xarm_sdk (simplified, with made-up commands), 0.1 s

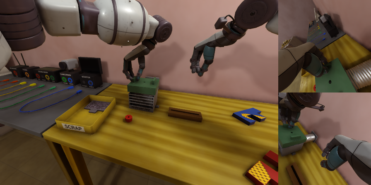R 789 -216 217, 10 3 -99, 96 27 10, 15, tips 21 40 153, 30 76 154, 6 76 154. L 835 85 162, -4 0 -100, -15 -99 1, 6, tips 23 -43 153, 31 -68 155, 7 -71 155. Base. Head 5 27. Camera 271 8 353, 89 8 -45, 9 -100 0
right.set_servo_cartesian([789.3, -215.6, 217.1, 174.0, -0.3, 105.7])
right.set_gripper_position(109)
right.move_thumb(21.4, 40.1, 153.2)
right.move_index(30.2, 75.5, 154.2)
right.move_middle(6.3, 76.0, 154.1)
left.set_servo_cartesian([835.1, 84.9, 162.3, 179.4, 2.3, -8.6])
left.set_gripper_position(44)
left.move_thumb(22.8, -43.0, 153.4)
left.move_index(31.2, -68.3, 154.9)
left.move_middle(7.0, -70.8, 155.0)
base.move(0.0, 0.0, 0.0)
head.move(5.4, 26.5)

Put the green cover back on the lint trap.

right.set_servo_cartesian([788.5, -215.4, 217.7, 174.0, -0.3, 105.7])
right.set_gripper_position(107)
right.move_thumb(21.7, 39.8, 153.2)
right.move_index(30.2, 75.9, 154.2)
right.move_middle(6.4, 75.8, 154.1)
left.set_servo_cartesian([834.2, 84.9, 158.3, 179.6, 2.3, -8.8])
left.set_gripper_position(0)
left.move_thumb(28.7, -68.1, 144.4)
left.move_index(29.2, -48.8, 146.4)
left.move_middle(6.2, -66.4, 153.1)
base.move(0.0, -0.1, 0.0)
